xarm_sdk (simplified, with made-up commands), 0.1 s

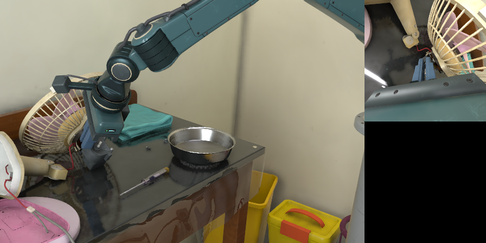R 649 33 75, 37 -43 -82, 25 -81 54, 6. Camera 537 856 426, -8 -93 -35, -100 7 4
arm.set_servo_cartesian([649.4, 32.9, 75.1, 146.9, -10.9, 24.0])
arm.set_gripper_position(45)

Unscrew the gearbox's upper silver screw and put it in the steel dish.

arm.set_servo_cartesian([648.7, 33.1, 74.6, 145.9, -7.6, 29.1])
arm.set_gripper_position(0)
